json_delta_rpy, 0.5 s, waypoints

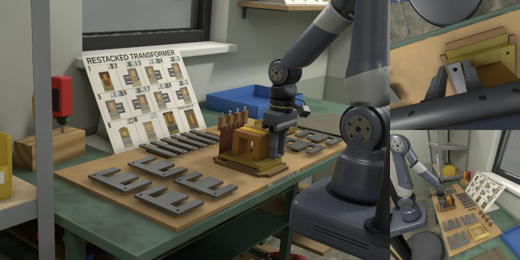R 314 -23 933, -1 1 -100, -1 100 1, 30. Base. Camera -356 1169 1375, 60 -75 -28, -77 -64 6

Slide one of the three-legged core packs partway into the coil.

{"arm": {"position": {"x": -10.6, "y": 5.8, "z": 19.6}, "rotation": {"roll": 0.0, "pitch": 0.0, "yaw": -3.5}}, "base": {"forward": 0.0, "left": -0.1, "turn_left": 0.0}}
